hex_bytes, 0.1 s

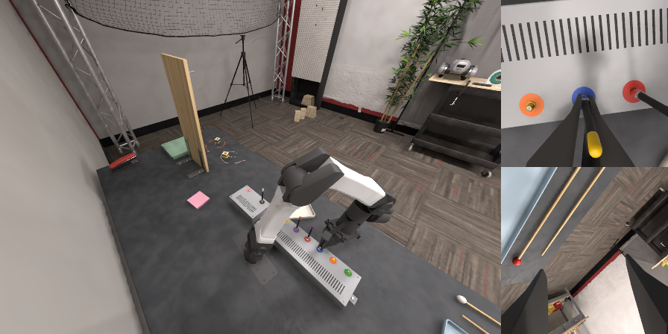R 600 479 -34, 59 67 45, -15 -46 87, 75. L 245 592 285, -29 95 -12, -41 -1 91, 8. Camera 656, 0 64 77, 100 0 0

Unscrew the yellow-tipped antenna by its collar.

8008008008008008000008018068008887F6651FFF
